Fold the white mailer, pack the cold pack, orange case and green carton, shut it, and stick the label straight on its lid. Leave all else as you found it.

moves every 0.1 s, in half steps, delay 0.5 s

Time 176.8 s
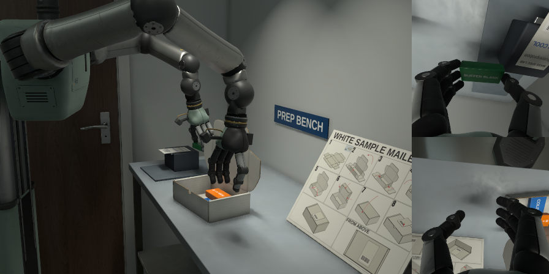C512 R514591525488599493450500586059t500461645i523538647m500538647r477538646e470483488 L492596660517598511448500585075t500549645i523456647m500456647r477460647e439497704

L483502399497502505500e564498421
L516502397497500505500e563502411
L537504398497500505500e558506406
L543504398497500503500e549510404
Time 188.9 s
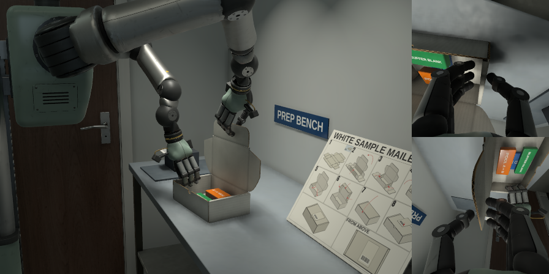C512 R521564584492584553416523450021t500480644i523518646m500519646r477519646e511476475 L483614600526596504449510586020t500520644i523483646m500482646r477482646e437503653

Rt500504500i500495500m500495500r500496500 Li500505500m500505500r500504500
Rt500504500i500494500m500495500r500496500 Li500505500m500505500r500504500
Rt500504500i500494499m500495500r500496500 Li500505500m500505500r500504500
Rt500499500i500499499m500495500r500496500 Lm500504500r500504500
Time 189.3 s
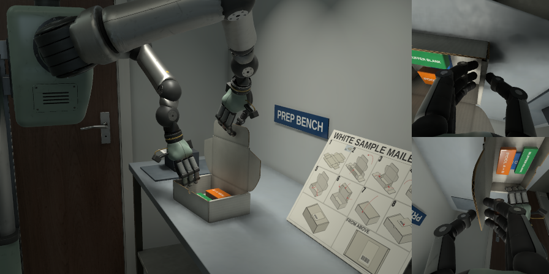C512 R521565584492584553416523450012t500484644i523513647m500514647r477515646e511476475 L483614600526596504449510586014t500519645i523488647m500488646r477486646e437503653

Rm500496500r500495500 Li500501500m500501500r500505500
Rr500495500 Lt500498500i500502499m500502499r500501500
Rt500507498i500495499m500497499r500499499 Lt500490497i500506497m500505497r500503498
Rt500515494i500491497m500494497r500496497 Lt500483493i500510495m500509495r500507496
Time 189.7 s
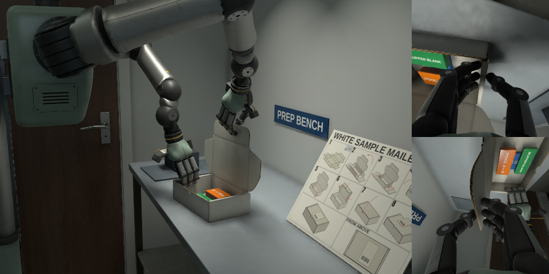C512 R521564584492584553416523450003t500487645i523509648m500508647r477510646e511476475 L483614600526596504449510586010t500520645i523494647m500493647r477491646e437503653

Rt500521490i500488495m500490495r500493496 Lt500481492i500511495m500511495r500509496
R490500495504500493500t500520490i500488495 Lr500509496
R478504488512500478500i500487494m500488494e499500467 L498498499t500482492i500511495m500511495
R469506480520500467500e497504455
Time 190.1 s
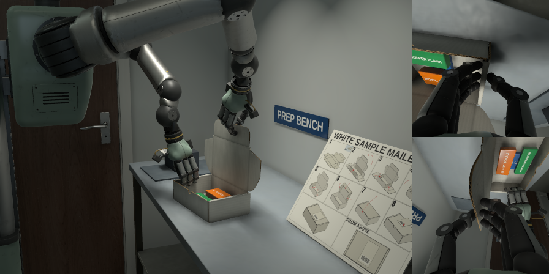C512 R521564584492584553416523450002t500486645i523509647m500505647r477505646e511476475 L483614600526596504449510586007t500519644i523495647m500494646r477493646e437503653

R464508477523500464500e499514452
R467510478523500464500
R470512482522500462500
R473516485520500463500
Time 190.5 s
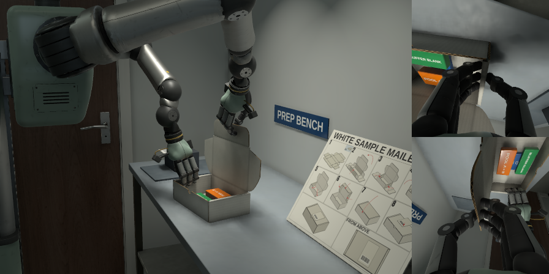C512 R519565583500581558419534452000t500489644i523508647m500505646r477503644e510476472 L483614600526596504449511586004t500517644i523496646m500495646r477494646e437503653

R475520486521500465500
R476522488523498464500e507592458
R478526488522498462500e502616458
R482530489522500462500e492638459 Le502502501
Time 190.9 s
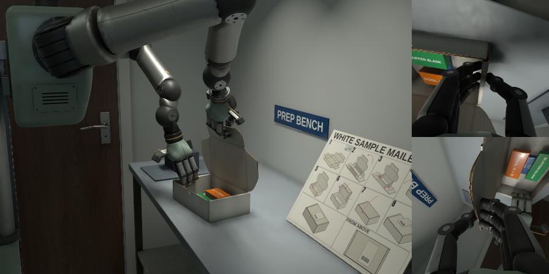C512 R513566579518570569430558459000t500489644i523508647m500505646r477502644e510480462 L483614600526596504449510586004t500517644i523496646m500495646r477494646e437503653

R485534490521502465500e482652466
R490538493521502465500e474650483
R496542495521502465500i500491496m500490495
R503548497520502463500
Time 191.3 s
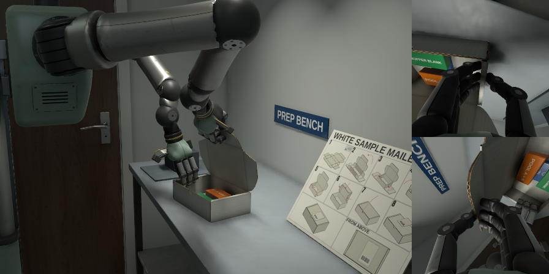C512 R508569577533551579449580470000t500488644i523507646m500505646r477502644e511497454 L483614600526596504449510585004t500517644i523496646m500495646r477495646e437503653

R511550501522504462500i500494498r500492497
R511544501518504470500
R506526498510502483500i500497499r500489495
R503504497500502500500
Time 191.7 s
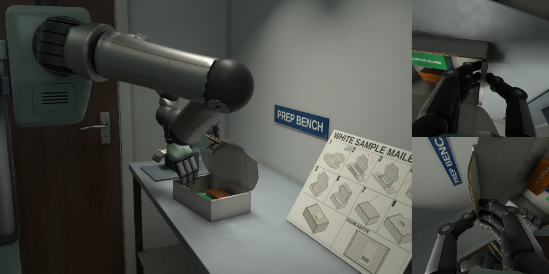C512 R506576576544526586474595485000t500489644i523503645m500504646r477505645e507525450 L483614600526596504449510585004t500517644i523496646m500495646r477495646e437503653

R501488496490502517500
R501478498485502527500
R499474498482500530500i500498499r500487494e524424483
R499476498482500530500
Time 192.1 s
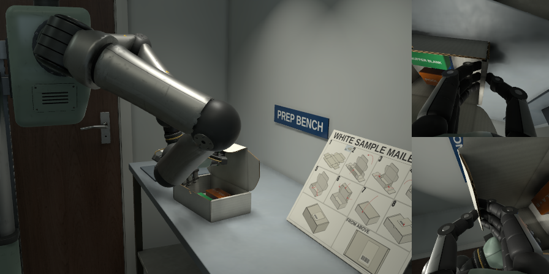C512 R507582577548509587491599495000t500489644i523501645m500504646r477507646e503540455 L483614600526596504449511585004t500517644i523496646m500495646r477495646e437503653

R499474498482500530500
R498472499482500530500
R498472499481500528500 Li500512494r500507497
R499478498484502523500t500510496i500498499m500494498r500493497 Lt500490496i500507497m500506497r500504498
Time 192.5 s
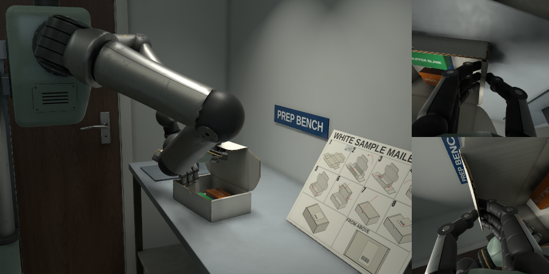C512 R508578577545525586475596486000t500489644i523502645m500504646r477506646e506530452 L483614600526596504449510585004t500517644i523496646m500495646r477495645e437503653

R499490498491502513500t500501500i500499500m500499500r500499500 Lt500499500i500501500m500501500r500501500
R498498499t500499500i500499500m500501500r500502501 Lt500501500i500499500m500499500r500499500
Ri500500499r500502500
Rt500500499m500501499r500502500 Lt500501499i500499499m500499499r500499499
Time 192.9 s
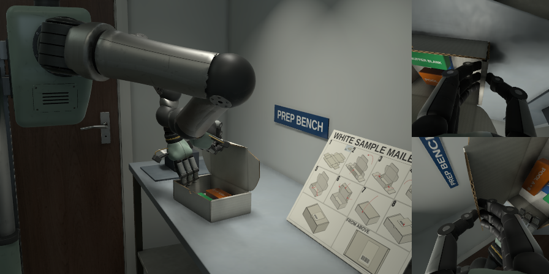C512 R508573577538544581456586474000t500489644i523503646m500504646r477505645e509512449 L483614600526596504449510585004t500517644i523496646m500495646r477495646e437503653

Rt500500499i500501500m500501500r500502500 Lt500501500i500499500
Rt500496499i500505500m500505500r500505500 Lt500504500i500496500m500496500r500496500
Rt500491500i500513501m500512501r500510501 Lt500509501i500488500m500488501r500488501
Rt500486500i500516501m500515500r500513501 Lt500512501i500484500m500483501r500484501
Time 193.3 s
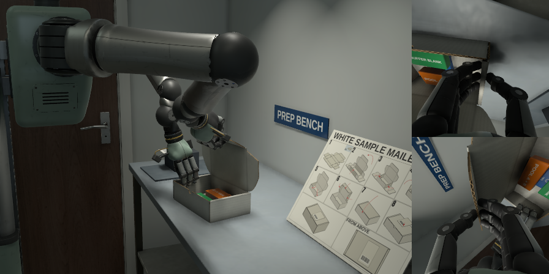C512 R508572576536550579451582471001t500487645i523504646m500506647r477506645e510508450 L483614600526596504449510586008t500519644i523494647m500493646r477493646e437503653

Ri500514501m500513500r500511501 Li500484500m500485500r500486500
Rt500493500r500507500 Lr500491500
Rt500498500r500504500 Lt500502500
R493492496499500502500t500498500i500504500m500504500r500504500 Lt500499500m500498500
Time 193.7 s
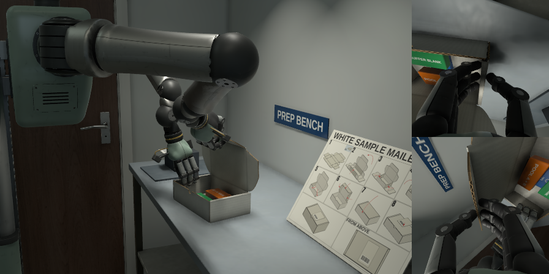C512 R508572576536550579451582471009t500483644i523509646m500510646r477511646e510508450 L483614600526596504449510586016t500522644i523490647m500489646r477489646e437503653

R483478490497500505500r500504500 L498494499
R475464486496500507500t500499500i500503500 L498492499t500497500
R473460485495500510500 L498490499t500497500
R486460475489498518500e496432493 L498478501e501480498
